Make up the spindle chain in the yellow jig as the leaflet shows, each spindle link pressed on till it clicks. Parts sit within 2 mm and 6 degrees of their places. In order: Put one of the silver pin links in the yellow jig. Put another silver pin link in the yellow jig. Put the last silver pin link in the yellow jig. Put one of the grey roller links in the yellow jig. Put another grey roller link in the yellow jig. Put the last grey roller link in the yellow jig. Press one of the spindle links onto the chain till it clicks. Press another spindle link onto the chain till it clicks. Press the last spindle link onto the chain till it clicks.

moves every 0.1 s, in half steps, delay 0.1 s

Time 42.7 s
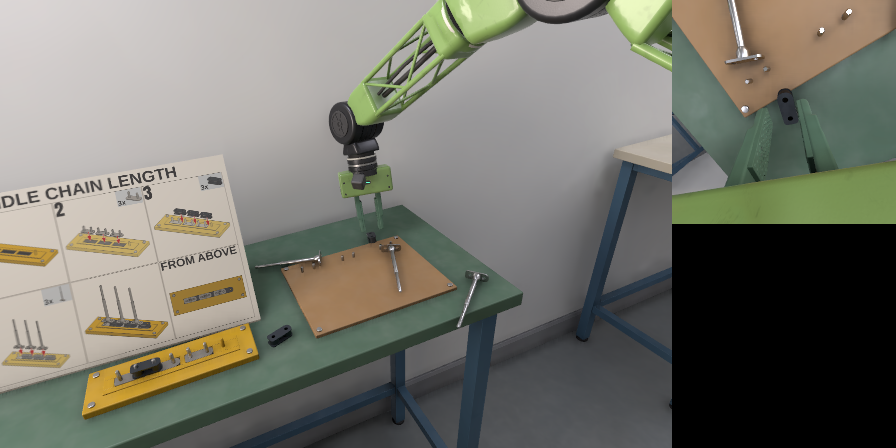C529 R512617448509597478401507492025e573495388

R500530500
R500516500
hold
hold
R500500500500500500484
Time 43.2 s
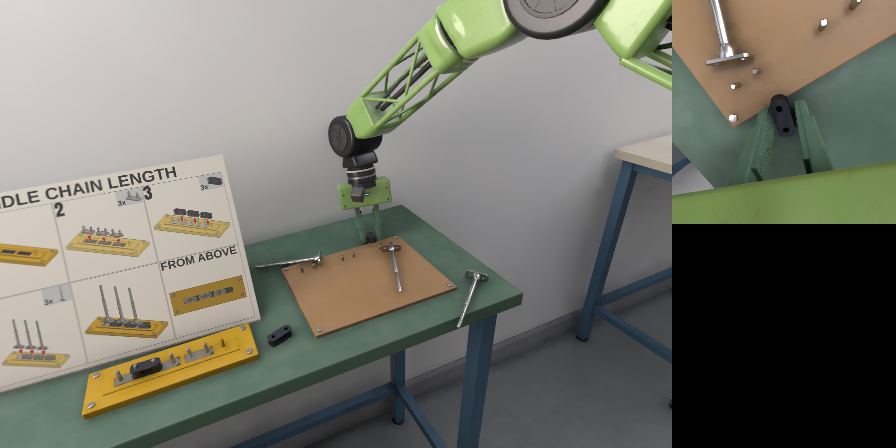C529 R512623448509597478401507492025e571499390

hold
hold
hold
hold
hold
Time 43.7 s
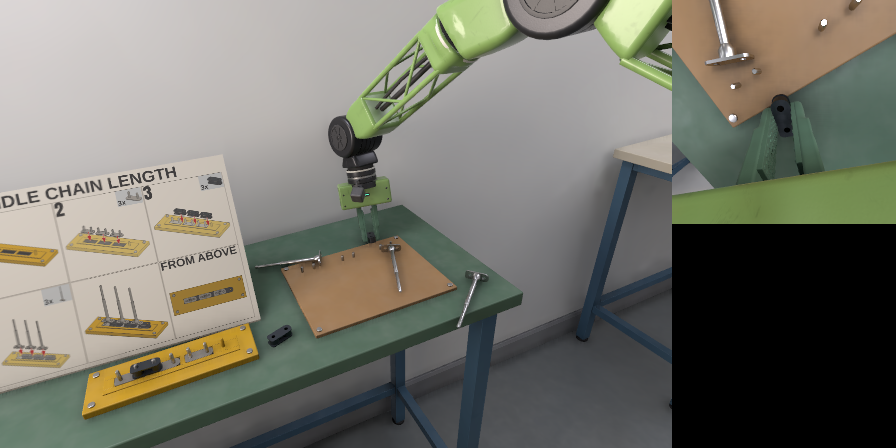C529 R512623448509597478401507492017e571499390

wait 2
R499474498
R495450489500496500500
R481442457501484504500
R465458423500472507500
R453476399502458511500
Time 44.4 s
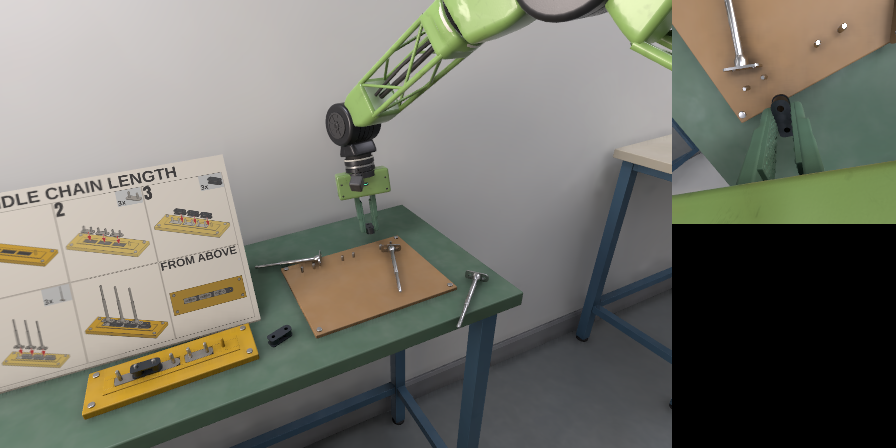C529 R510615444509597478401506487017e571493386

R449488389502446513500
R446496384502438513500
R444500381502436513500
R439500382505436514500
R437500386503438512500
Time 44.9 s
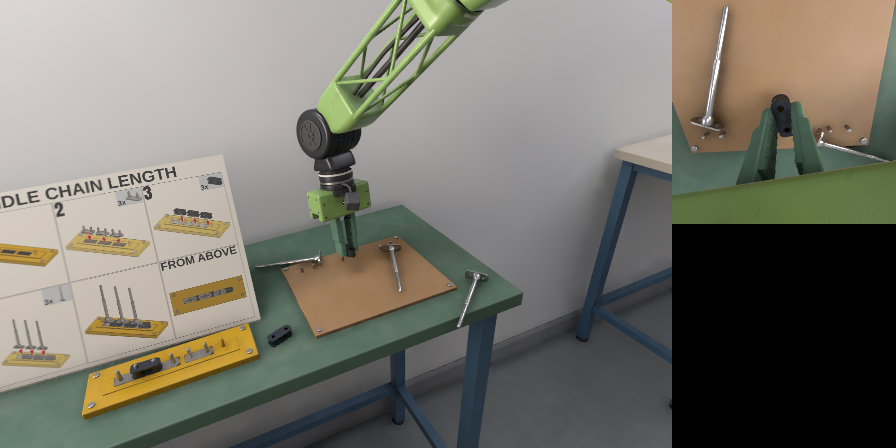C529 R495612412507599485423496437017e561479362

R426498393503436512500
R414500401502436511500
R401500415504436509500
R392500426506436508500
R386500435506436508500
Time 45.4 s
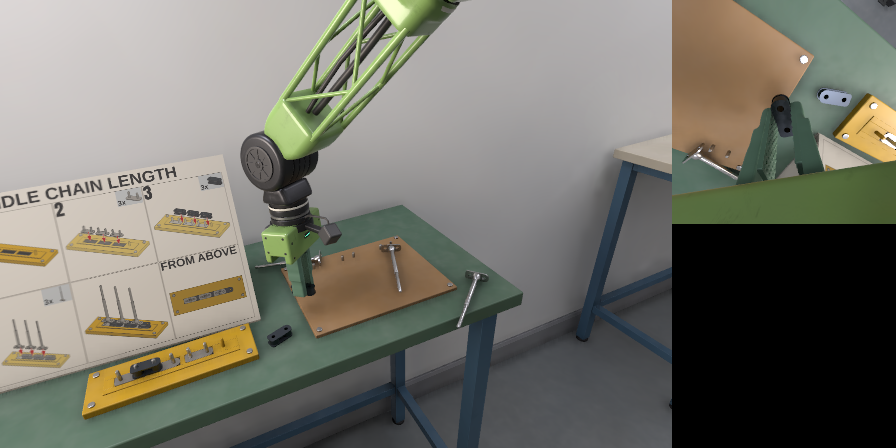C529 R472612386504600492472493404017e548480344

R384500439506436508500
R386502442507438507500
R391500446506444506500
R403502450505456504500
R418504457502470503500
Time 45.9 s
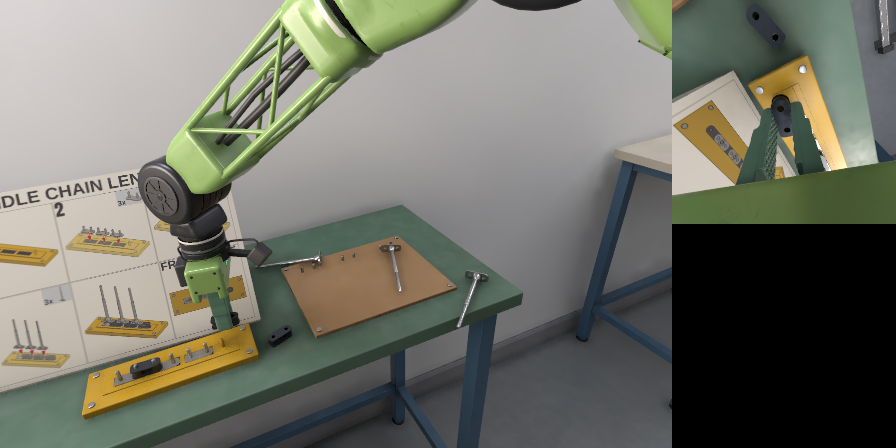C529 R445612372502600498524498403017e536490333

R440512468502484503500
R461518481
R480512492
hold
hold
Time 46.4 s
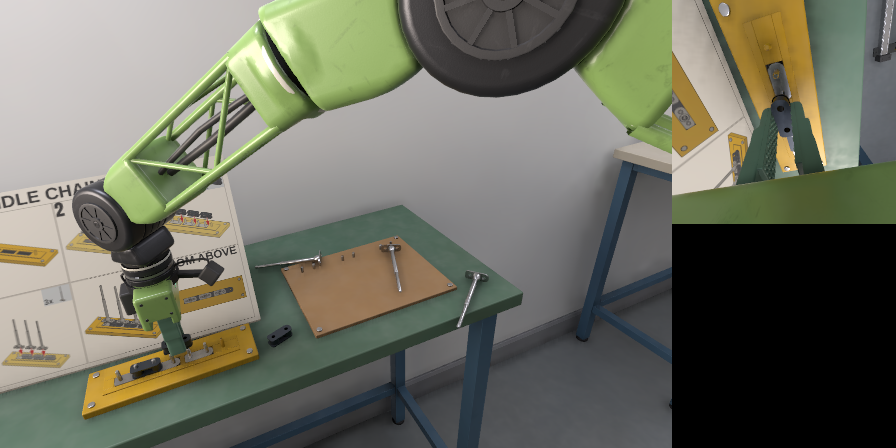C529 R431615364500600500537500407017e528501328

hold
hold
R502502499501500497500
R502506499502500496500
R502508499
